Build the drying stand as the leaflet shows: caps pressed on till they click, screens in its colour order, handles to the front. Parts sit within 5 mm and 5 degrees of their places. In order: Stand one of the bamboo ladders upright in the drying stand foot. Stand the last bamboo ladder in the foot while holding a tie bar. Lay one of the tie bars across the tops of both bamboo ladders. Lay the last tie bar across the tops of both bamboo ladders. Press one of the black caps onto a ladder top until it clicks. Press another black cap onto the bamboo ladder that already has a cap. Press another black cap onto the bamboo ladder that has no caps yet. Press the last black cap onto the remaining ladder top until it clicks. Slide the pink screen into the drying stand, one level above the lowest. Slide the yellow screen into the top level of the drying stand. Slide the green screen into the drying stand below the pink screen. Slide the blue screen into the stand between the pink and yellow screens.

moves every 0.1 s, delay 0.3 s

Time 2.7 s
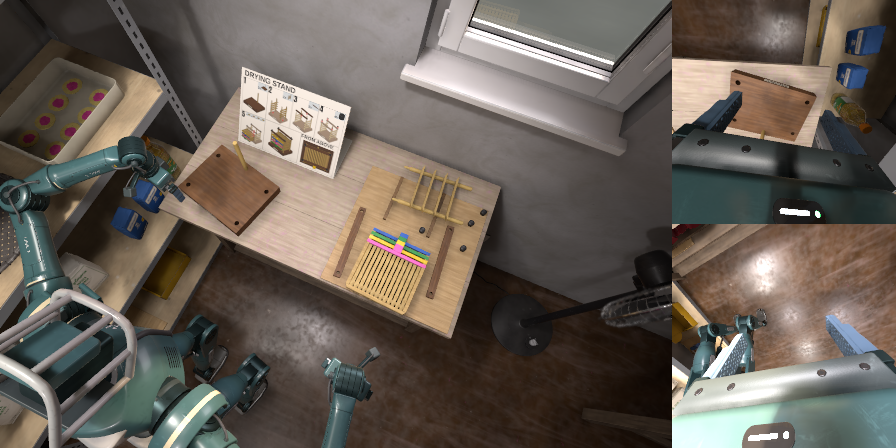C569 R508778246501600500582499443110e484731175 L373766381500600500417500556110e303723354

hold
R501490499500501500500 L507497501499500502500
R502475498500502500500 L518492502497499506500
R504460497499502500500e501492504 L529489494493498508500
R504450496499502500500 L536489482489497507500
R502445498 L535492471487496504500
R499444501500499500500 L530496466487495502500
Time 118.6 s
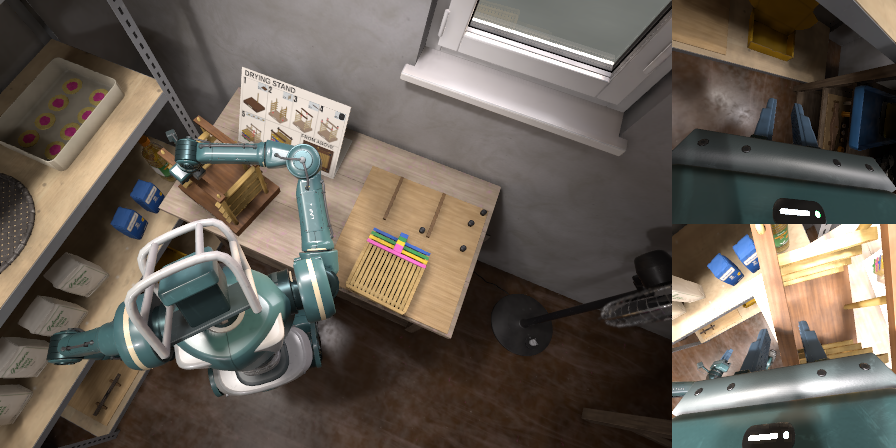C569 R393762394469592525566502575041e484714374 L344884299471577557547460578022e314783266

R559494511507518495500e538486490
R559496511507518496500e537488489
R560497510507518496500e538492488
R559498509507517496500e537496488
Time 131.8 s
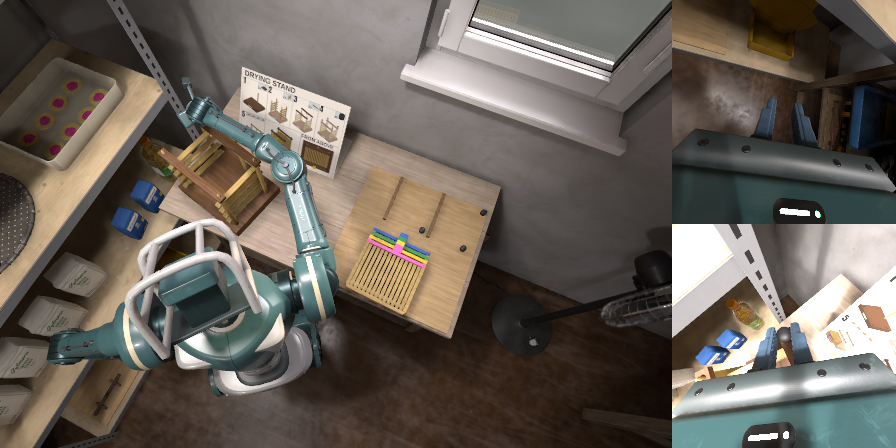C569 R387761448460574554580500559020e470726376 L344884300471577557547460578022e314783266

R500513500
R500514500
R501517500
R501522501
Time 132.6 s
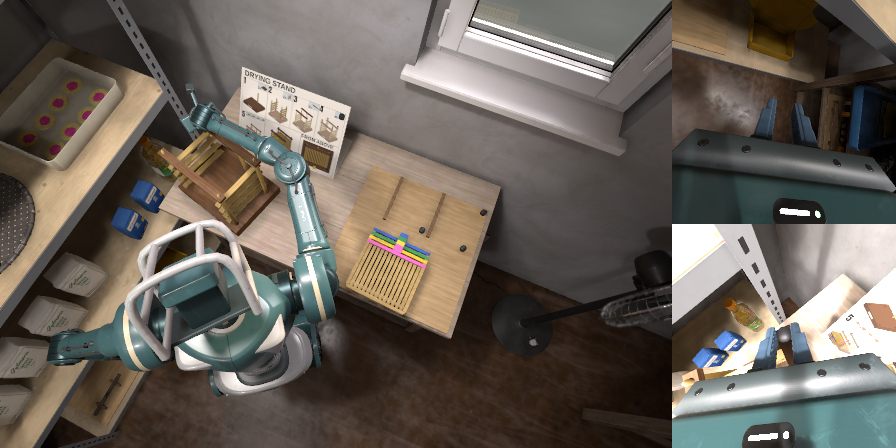C569 R387765448458572556580500560020e472729377 L344884299471577557547460578022e314782266

R501510501
R501500501
R500497502
R500495501
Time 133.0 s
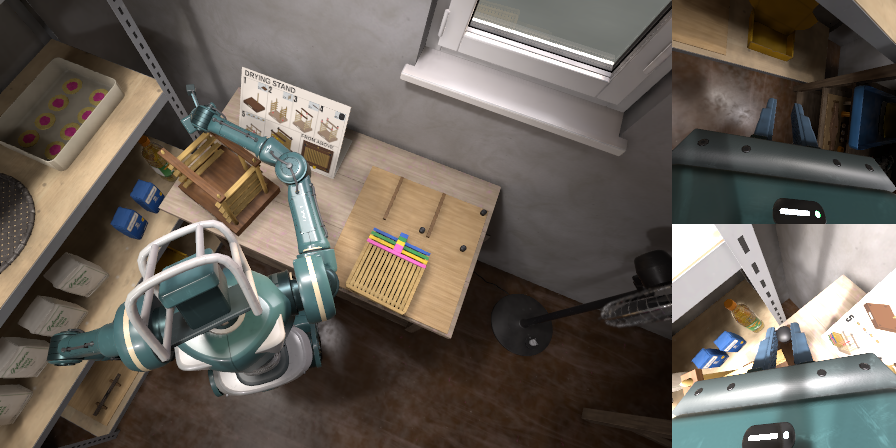C569 R387765447459572556580500560020e472729377 L344884299471577557547460578022e314783266

hold
hold
hold
R500502500
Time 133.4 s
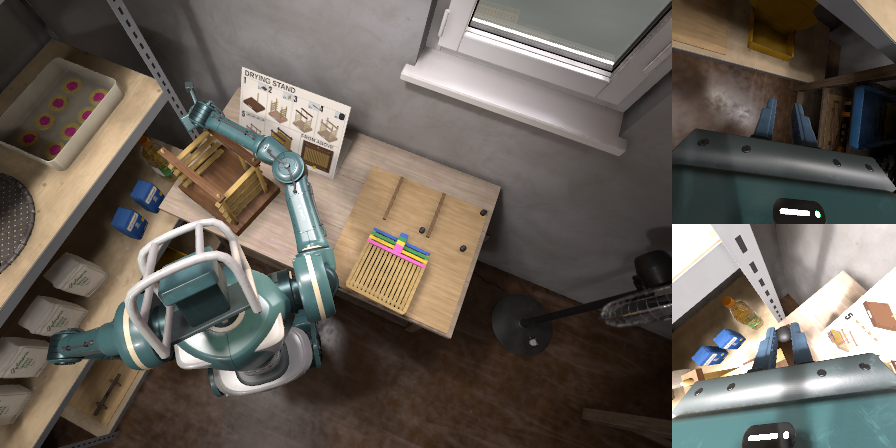C569 R387765448460574554581500559020e471729376 L344884300471577557547460578022e314783266

R500506499500500500516
hold
R501503500
hold
hold
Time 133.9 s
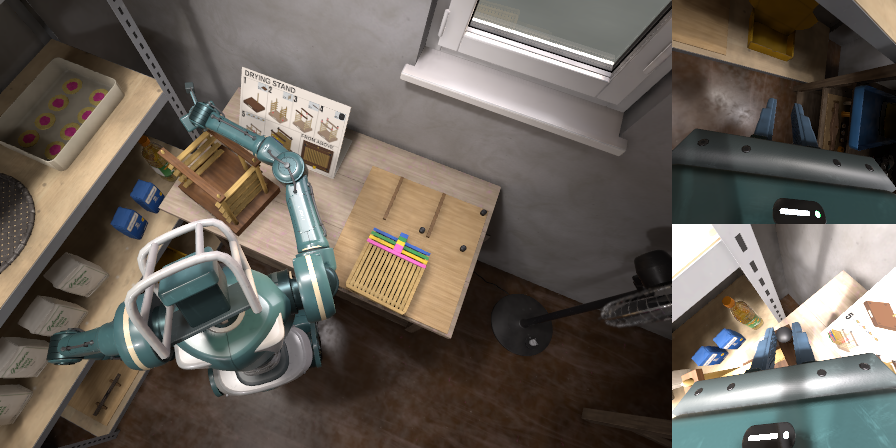C569 R387766448460574554580500559028e471729377 L344884300471577557547460578022e314782266

hold
hold
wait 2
R508488492e513488501
R518478485e528478501
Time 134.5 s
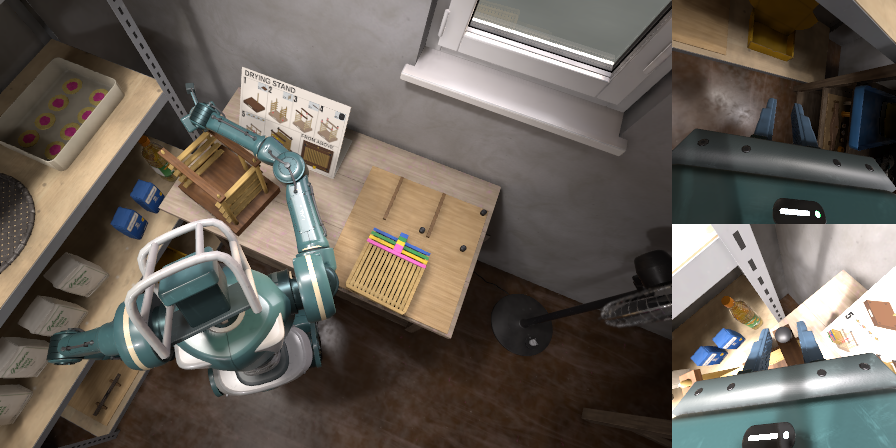C569 R387766448460574554581500559036e471729377 L344884300471577557547460578022e314782266

R535477488498503503500
R547488497496506506500
R556496507495508508500
R557501510494508509504e554504499
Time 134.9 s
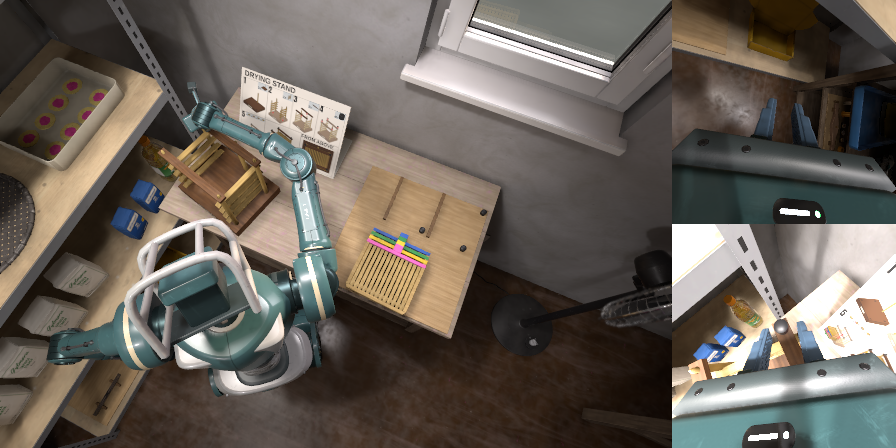C569 R392760444460574554581500559036e476725377 L344884299471577557547460578022e314782266

R558504511494508509500e552506496
R557504510495509509500e549507493
R558504510495509508500e546510491
R558504509495509508500e544510488
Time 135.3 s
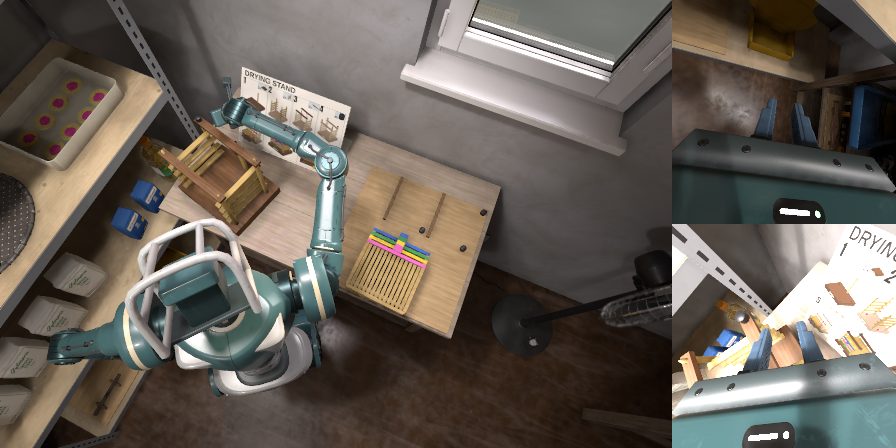C569 R417759447457573553586516548040e504724377 L344884300471577557547460578022e314782266

R557505508495509507500e541510486
R558505506495510507500e539509484
R558505504495510506500e537509482
R558507503496510506500e535508480
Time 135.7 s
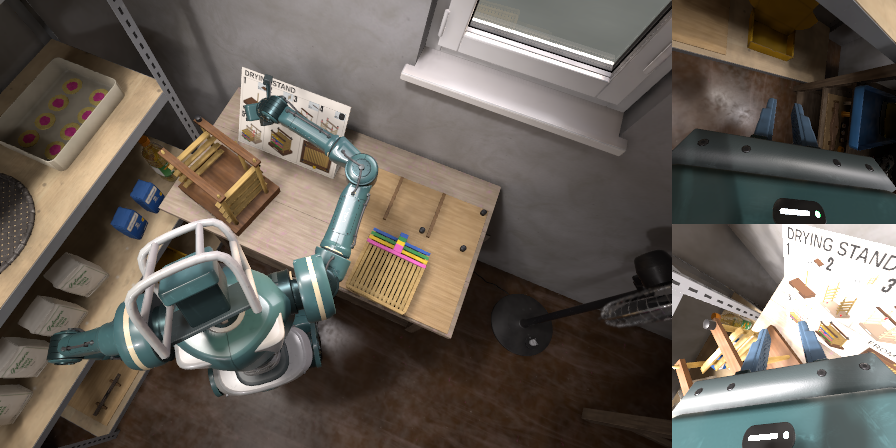C569 R438760450455571554589528537040e518727374 L344884299471577557547460578022e314783266

R559508502496510505500e533509479
R559508501496511504500
R559508499496511504500
R558509497496512504500
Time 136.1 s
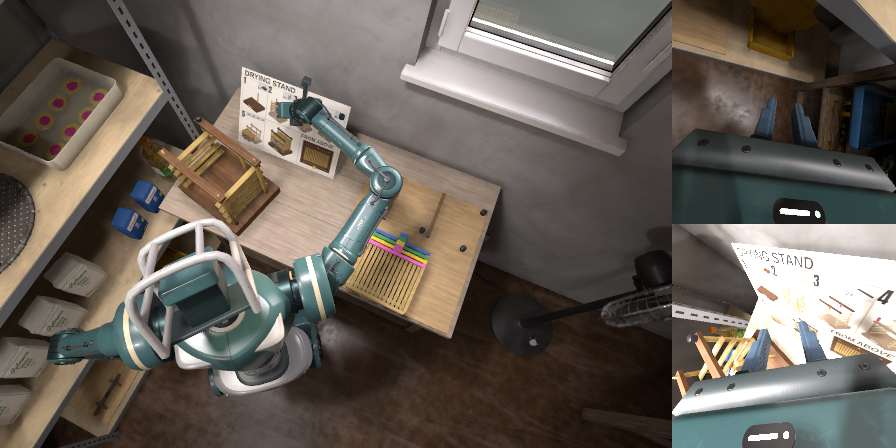C569 R466763452457570556590539520040e537732364 L344884299471577557547460578022e314783266

R559511495496512503500
R558511493496512502500
R558511491497512501500
R558512490497513501500
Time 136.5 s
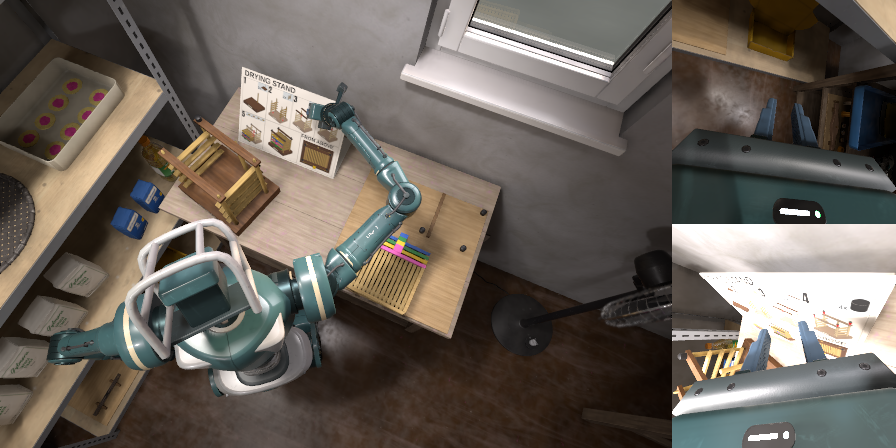C569 R490767451463572559590544502040e549736355 L344884300471577557547460578022e314783266

R557513488497513500500
R558514486496513499500
R557515484496513498500
R556515483497513498500
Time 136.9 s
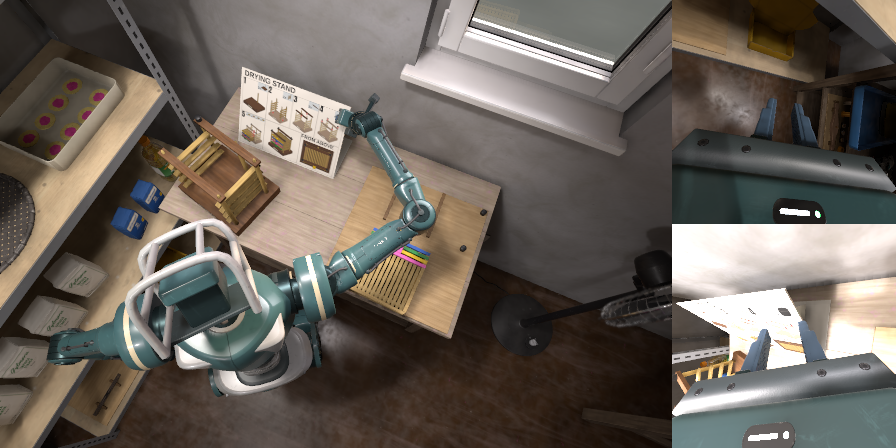C569 R514772447473574562588546485040e557740344 L344884300471577557547460578022e314783266

R555516481497513497500
R554516479497514497500
R554516477497514496500
R555517475497514495500
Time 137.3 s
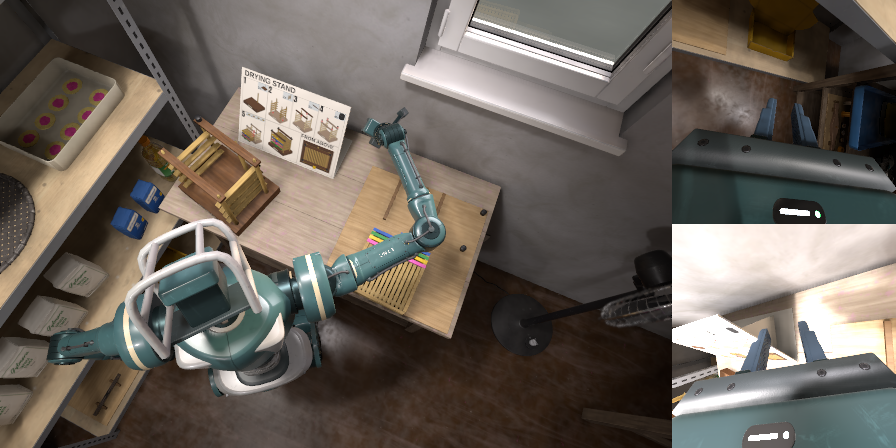C569 R535777440484577562585543468040e561742336 L344884300471577557547460578022e314783266

R553517474497513495500
R552518472496514494500e506507477 Le500500501
R551518471496514493500
R549518470497514493500
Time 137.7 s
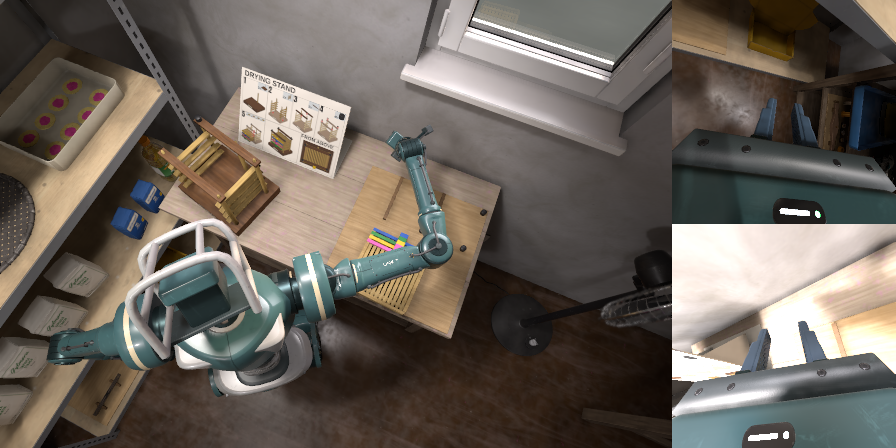C569 R558784431501580560579536450040e566744325 L344884299471577557547460578022e314783266

R550520467496514493500
R548520466496514492500
R548520465496514491500e501505480
R547519464497514491500
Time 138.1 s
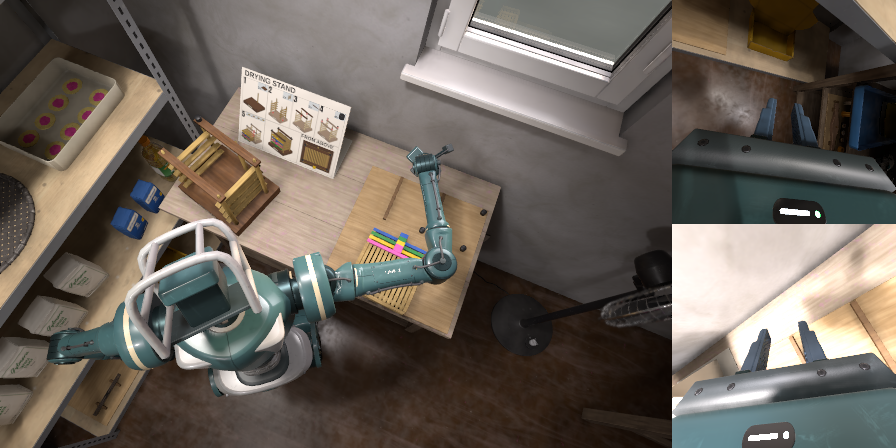C569 R582793416522582553569525432040e568747313 L344884300471577557547460578022e314783266

R547519464497514491500
R546520463496514490500
R546519463496514490500
R545519464496513491500
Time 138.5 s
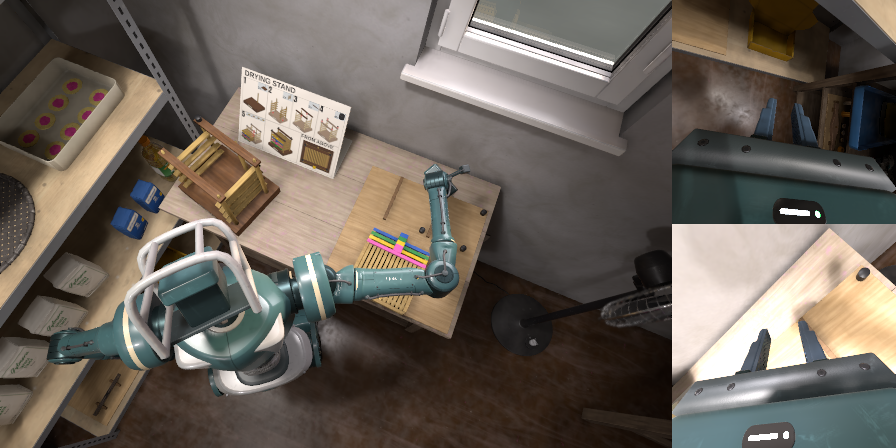C569 R601802402542581542556514418040e568748305 L344884300471577557547460578022e314782266

R545523469496512492500
R543526478497509494500e500503511
R533526491499505496500
R523521500500502498500
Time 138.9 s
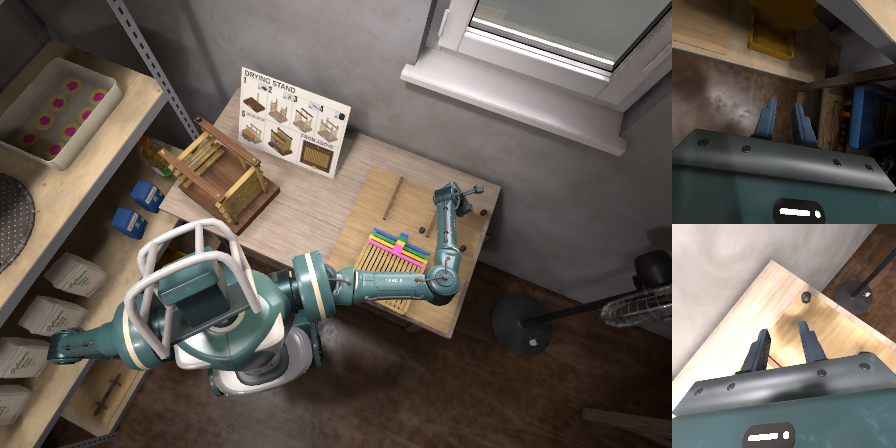C569 R618809388557577530542504409040e569747302 L344884299471577557547460578022e314782266

R512513503
R505506502
hold
hold
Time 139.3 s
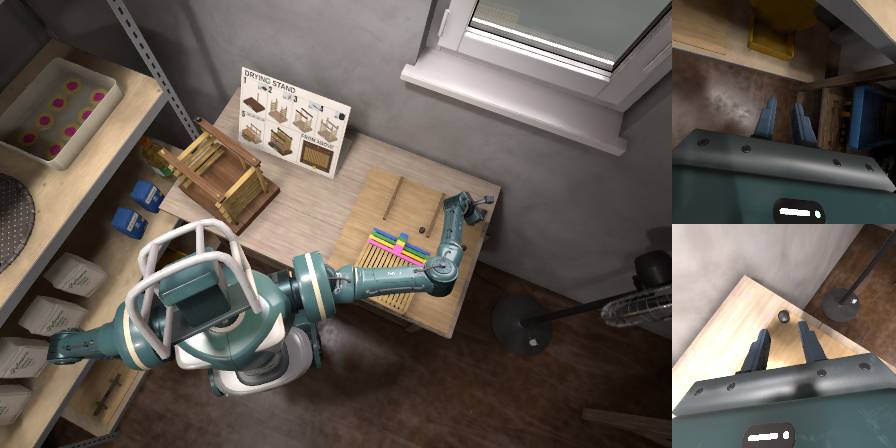C569 R631819385563574524536500407040e568748310 L344884300471577557547460579022e314783266

R506508502500501500500
R512516505
R515520507501501501500
R515519506
